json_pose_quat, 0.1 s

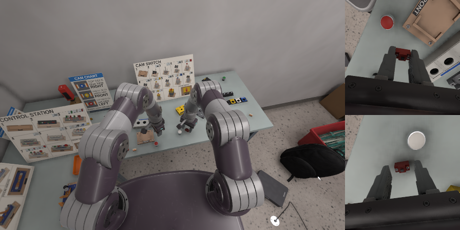R 484 -165 35, 0 1 -100, 64 77 1, 44. L 458 27 75, 0 0 -100, 87 50 0, 27. Base. Camera 15 -10 894, 56 -7 -82, -12 -99 0
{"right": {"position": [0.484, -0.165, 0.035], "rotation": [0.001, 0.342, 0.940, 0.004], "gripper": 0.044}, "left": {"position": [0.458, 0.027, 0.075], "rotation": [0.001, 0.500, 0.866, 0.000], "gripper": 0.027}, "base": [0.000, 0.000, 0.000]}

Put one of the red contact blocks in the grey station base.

{"right": {"position": [0.484, -0.165, 0.025], "rotation": [0.002, 0.342, 0.940, 0.004]}, "left": {"gripper": 0.000}}
